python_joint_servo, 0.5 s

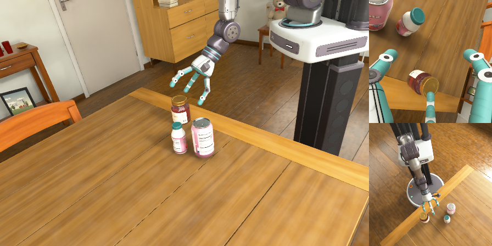R joints -12 51 124 -40 60, 512 98 158, 69 15 -71, 53 -77 36, 106, tips 0 -60 123, 52 30 123, -52 30 123. Torso joints 708. Camera 643 865 563, -12 -82 -56, -97 22 -12
arm.servo_j([-0.210, 0.886, 2.171, -0.700, 1.041])
arm.gripper.move(0.106)
arm.move_thumb(0.000, -0.060, 0.123)
arm.move_index(0.052, 0.030, 0.123)
arm.move_middle(-0.052, 0.030, 0.123)
torso.move(0.708)

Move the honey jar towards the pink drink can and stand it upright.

arm.servo_j([-0.038, 0.928, 2.235, -0.840, 1.037])
arm.move_thumb(0.000, -0.059, 0.123)
arm.move_middle(-0.051, 0.030, 0.123)
